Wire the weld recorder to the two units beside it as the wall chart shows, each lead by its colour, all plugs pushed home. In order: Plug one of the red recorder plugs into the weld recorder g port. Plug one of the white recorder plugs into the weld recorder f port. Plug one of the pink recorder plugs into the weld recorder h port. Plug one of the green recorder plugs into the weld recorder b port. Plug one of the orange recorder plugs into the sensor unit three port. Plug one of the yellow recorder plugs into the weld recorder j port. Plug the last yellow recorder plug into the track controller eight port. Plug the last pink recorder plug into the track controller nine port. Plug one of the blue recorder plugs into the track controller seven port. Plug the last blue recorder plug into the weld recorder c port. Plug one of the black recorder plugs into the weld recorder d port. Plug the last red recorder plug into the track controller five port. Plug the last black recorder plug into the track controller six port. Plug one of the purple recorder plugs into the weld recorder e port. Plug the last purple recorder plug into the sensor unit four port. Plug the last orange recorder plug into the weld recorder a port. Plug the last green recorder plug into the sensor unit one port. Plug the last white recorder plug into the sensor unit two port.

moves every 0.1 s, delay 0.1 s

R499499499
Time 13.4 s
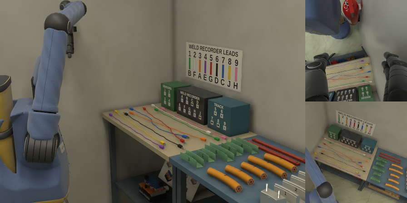C515 R374574814500600500481500598152t500408677i515590678m485590678e387526696

R502491494502500501500
R508477487505501502500
R513469483506509504500
R516469484505520506500
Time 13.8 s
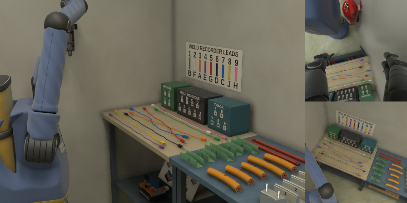C515 R377568812499600504483496598152t500408677i515590678m485590678e388525693

R517475489503528508500
R518479492502533508500
R519482494502535509500
R520483496501537510500
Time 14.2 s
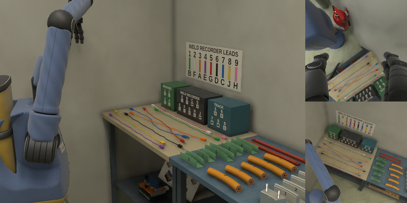C515 R384559807491599511526492596152t500408677i515590678m485590678e395523682

R522486498500539511500
R525490500500541512500
R527493501499542512500
R528494502498543513500
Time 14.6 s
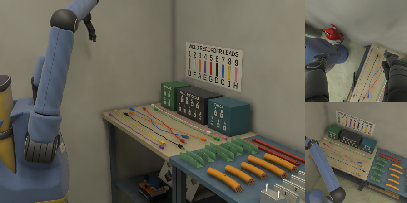C515 R394553807482597519575501566152t500408677i515590678m485590678e400522673

R531497504497545514500
R534501505496546514500
R536504506495547514500
R538506506494548515500
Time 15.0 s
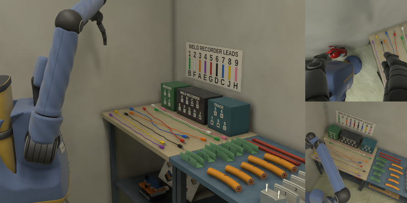C515 R409553808477594527597522506152t500408677i515590678m485590678e407522667

R540509505494549515500
R543512504493550515500
R545514502493550515500
R546517501493550515500
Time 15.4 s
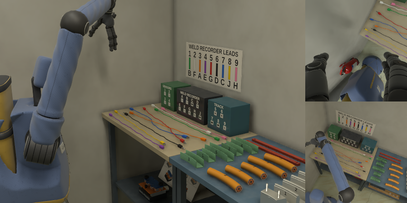C515 R426557810477591534570540440152t500408677i515590678m485590678e413523663

R547520498493550515500
R548522496492551515500
R550523492492552515500
R549524490492551514500
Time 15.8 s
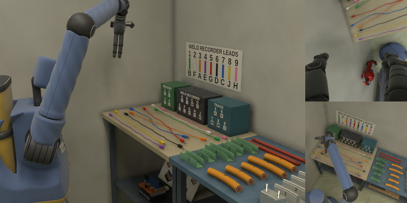C515 R447566808483590539502540409152t500408677i515590678m485590678e420525660

R549526486492551514500
R547527483492549513500
R546527479492549512500
R544528475492549512500
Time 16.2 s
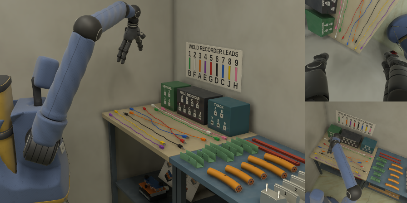C515 R468577801492592539432524430152t500408677i515590678m485590678e427528658

R542527472493549511500
R539526469493547509500
R536525467493546508500
R534524465493545508500
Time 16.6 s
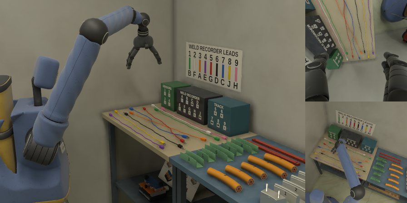C515 R487588788502594533401506490152t500408677i515590678m485590678e434531655

R531523464493543507500
R527521463493541506500
R524519462494540505500
R520517462494538504500
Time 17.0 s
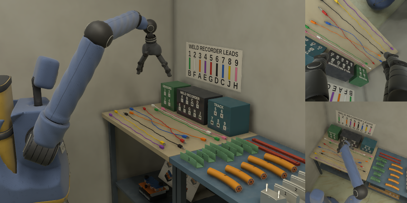C515 R500598772509597523413496550152t500408677i515590678m485590678e439533652

R518515462494537503500
R514513464494535503500e494496501
R511511466495532502500e488493502
R507508469495528501500e488493502
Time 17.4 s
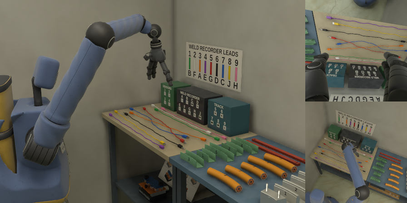C515 R508604756512599511451497587152t500408677i515590678m485590678e441534649

R505506478496520501500e491496504
R502502491498509500500
R499500499499502500500
hold
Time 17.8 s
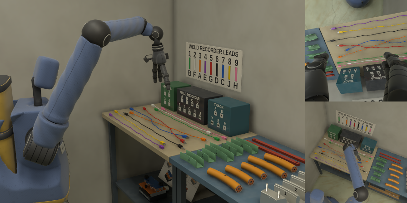C515 R510607748513599504473499596152t500408677i515590678m485590678e437532648

hold
R499499501
hold
R498498502
hold
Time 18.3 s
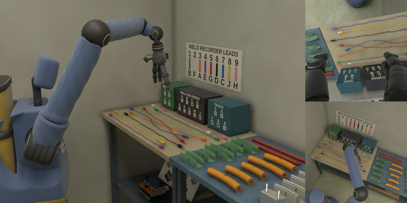C515 R510607748513599504472500596152t500408677i515590678m485590678e437532649

hold
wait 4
Re503498500
hold
Re506496498
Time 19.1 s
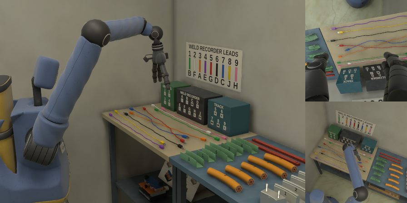C515 R509606748513599504472500596152t500408677i515590678m485590678e437532649

Re508496497
Re509495497
R499501501e509496497
Re508494497
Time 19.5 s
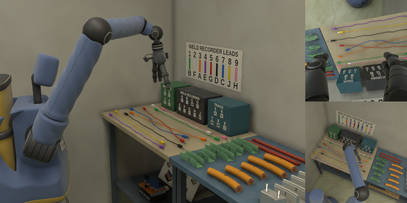C515 R509606748513599504472500596152t500408677i515590678m485590678e439530648

R498499501e509493496
Re510492496
Re511492496
Re511492496
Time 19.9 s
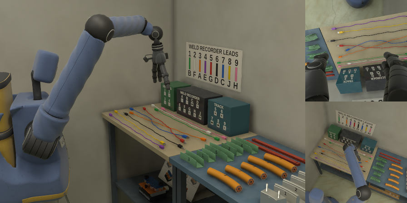C515 R509606748513599504472500596152t500408677i515590678m485590678e441526646

Re512491496
Re512490496
Re512489496
Re513489496
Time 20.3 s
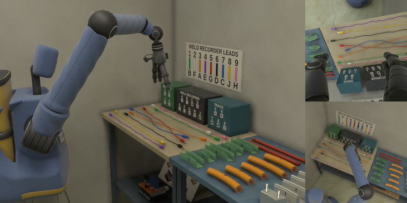C515 R510606748513599504472500596152t500408677i515590678m485590678e445522644

Re513489496
Re513489496
Re513489496
R498499501e513489497
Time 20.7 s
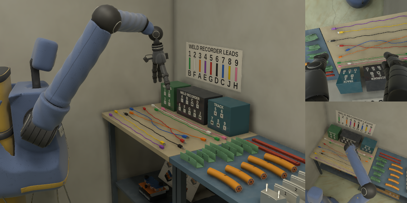C515 R510607748513599504472500596152t500408677i515590678m485590678e450517642

Re513489497
Re513488498
Re513488498
Re514488498
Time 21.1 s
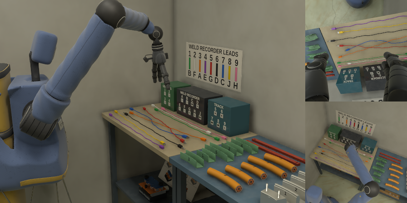C515 R510607748513599504472500596152t500408677i515590678m485590678e454511641

Re514488498
Re513488498
Re513488499
Re513489499
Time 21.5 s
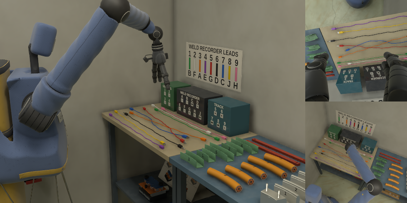C515 R510607748513599504472500596152t500408677i515590678m485590678e459506640

Re513489500
R498499501e512489500
Re511489501
Re511489501
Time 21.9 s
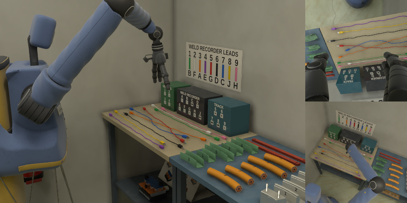C515 R510607748513599504472500596152t500408677i515590678m485590678e463500640

Re512490501
Re512490501
Re511489501
Re511489502
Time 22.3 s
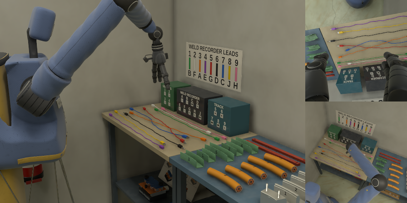C515 R510607748513599504472500596152t500408677i515590678m485590678e467495640

Re512490502
Re512490502
Re511490502
Re511490502
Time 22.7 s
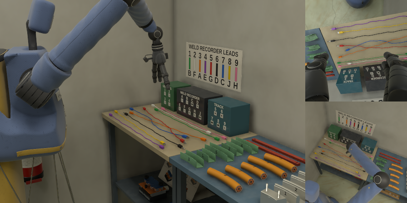C515 R510607748513599504472500596152t500408677i515590678m485590678e471490641

R498498501500501500500e511490503
R498498501e511490503
Re511490503
Re511490502
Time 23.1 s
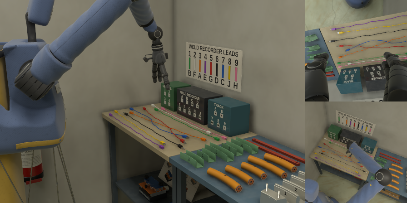C515 R510607748513599504473500596152t500408677i515590678m485590678e475485642

Re511491502
Re510491503
Re509492503
R498498501e508493502
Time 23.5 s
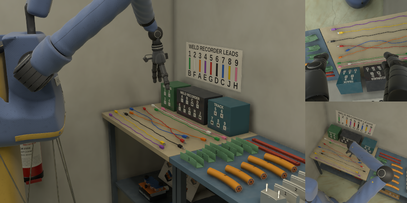C515 R510607748513599504473500596152t500408677i515590678m485590678e479480644

Re507495502
Re507495501
Re507496501
Re506496501
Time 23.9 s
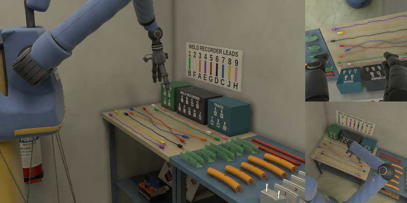C515 R510607748513599504473500596152t500408677i515590678m485590678e481477645

Re505497502
Re505497501
hold
Re504499501
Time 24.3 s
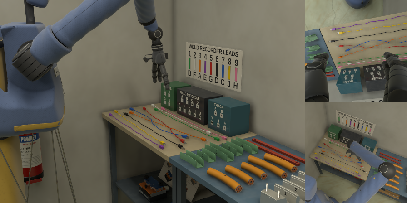C515 R510607748513599504473500596152t500408677i515590678m485590678e483474646

hold
R499497501e504498500
hold
hold
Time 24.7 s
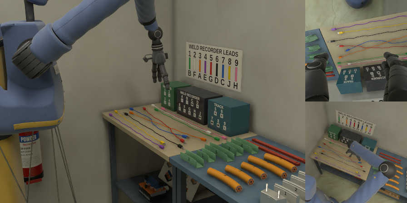C515 R509607748513599504473500596152t500408677i515590678m485590678e484473646

hold
hold
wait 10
B500500501
B501504509
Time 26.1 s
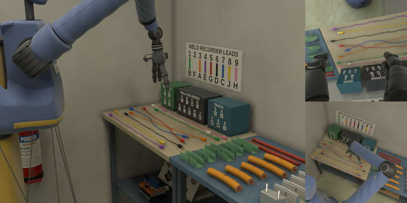C515 R510606748513599504473500596152t500408677i515590678m485590678e484473646

B503510524
B506517541
B507522555
B508527564
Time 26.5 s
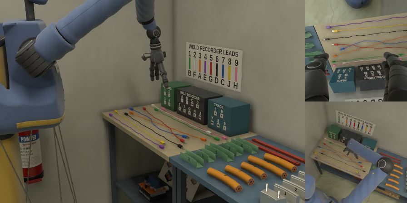C515 R506606762513599505466499594152t500408677i515590678m485590678e488473660

B509529570
B509529569
B508527566
B506522554
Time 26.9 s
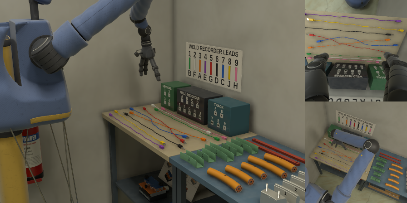C515 R492606806512599507449500586152t500408677i515590678m485590678e493473701

B505517541
B503510523
hold
hold
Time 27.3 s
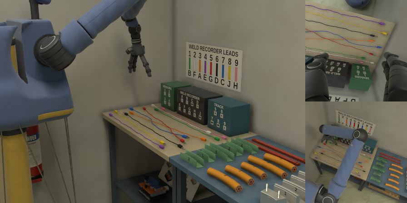C515 R478606830511599508439500579152t500408677i515590678m485590678e492473725

hold
hold
hold
hold
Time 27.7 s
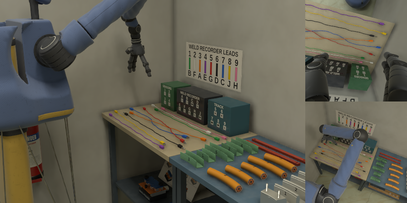C515 R478606829511599509439500579152t500408677i515590678m485590678e492473726

hold
hold
hold
R500502502t500508500i500492500m500492500
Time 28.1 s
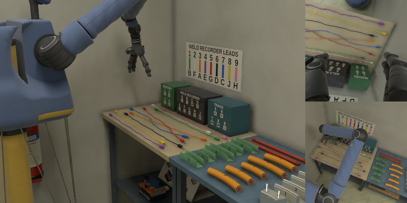C515 R478606830511599509439500579152t500408677i515590678m485590678e492473726

R501505505500501500500t500512500i500488500m500488500
R503509507t500511500i500489500m500489500
R504512509500502499500t500509499i500490499m500490499
R506516511500502499500t500507500i500489500m500489500
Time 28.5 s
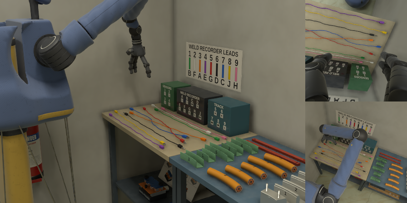C515 R480608831511599508440500580137t500419677i515579679m485579679e493475728

R507519513500503499500t500506500i500489500m500489500
R509522515501503500500t500506500i500488500m500488500e505518517
R511524516501503499500t500507500i500489500m500489500
R511525517501503499500t500507500i500489500m500489500
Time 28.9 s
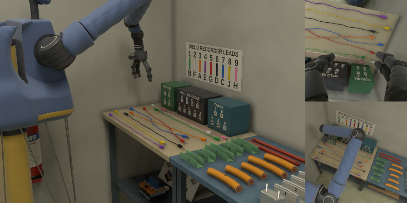C515 R483617837512599508443500582115t500428677i515566678m485566678e494481734

R510525517501503499500t500508500i500488500m500488500
R510524517501503499500t500509500i500488500m500488500
R510524516500503499500t500509499i500488495m500488495e501521520
R510524516500504499500t500509500i500488489m500488489e501521519
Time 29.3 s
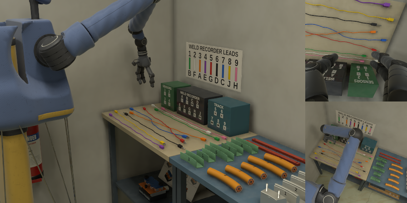C515 R489627844513599508447500584092t500437677i515551678m485551678e496489742

R511524517501504499500t500509500i500487483m500487483e501523520
R511525517501503499500t500510500i500489487m500489487e502524519
R511525517501503499500t500511493i500490493m500490493e502525518
R510525517501503499500t500512487i500490498m500490498e501526518
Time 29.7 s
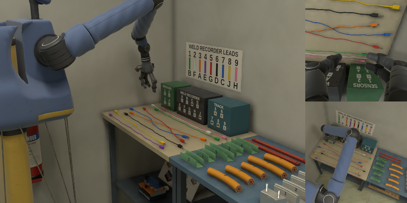C515 R494638850513599507451500587063t500449677i515534662m485534662e496498750

R511524517501503499500t500512483i500494499m500494499e500525518
R511524516501503499500t500512488i500494499m500494499e499525518
R510525516501504499500t500509494i500496500m500496500
R509524515501504499500t500507499
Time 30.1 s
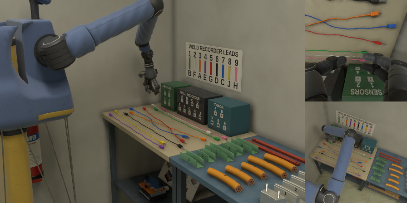C515 R499649858514599507455500589038t500465660i515525660m485525660e496507757

R509522514500503499500t500505500e503533514
R508521512500502499500t500505500e506536510
R506520510i500499499m500499499
R505517507t500505498i500496498m500496498
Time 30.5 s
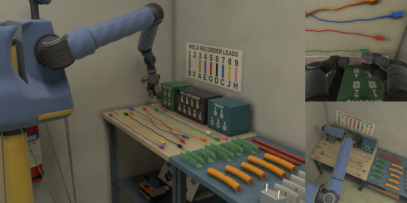C515 R503659863515599506459500591027t500473659i515522660m485522660e497519763

R503514506t500501500i500499500m500499500
R501511504t500503499i500497499m500497499
R500506503t500500501i500502501m500502501
R499502502
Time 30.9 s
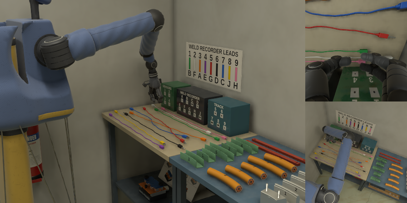C515 R505666866515599506459500591022t500476658i515520659m485520659e497526765

R499500501
hold
hold
R499509501
